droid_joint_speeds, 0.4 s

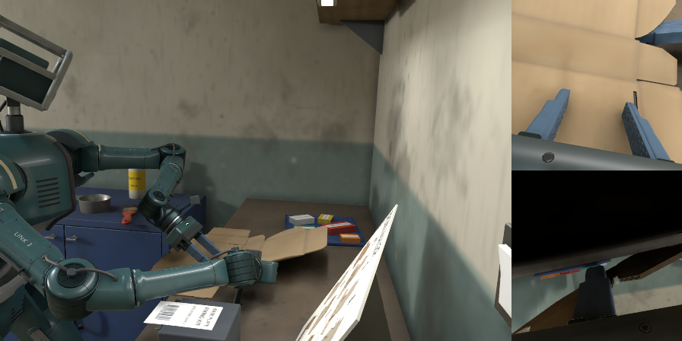R joints 60 26 -55 58 -63 58 -72, 625 -58 920, 20 89 -40, -98 22 -1, 0. L joints 88 26 -106 117 -153 74 -85, 502 24 918, 77 -16 -62, -21 -98 0, 62. Torso joints 359. Base. Camera 617 -1068 1352, -1 98 -18, 100 1 3

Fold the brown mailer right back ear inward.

[0.34, 0.15, -0.77, 0.02, 0.75, -0.28, -0.24, 1.00, 0.00, 0.00, 0.00, 0.01, -0.01, 0.01, 0.01, 0.43, 0.001, 0.000, 0.000, 0.000]
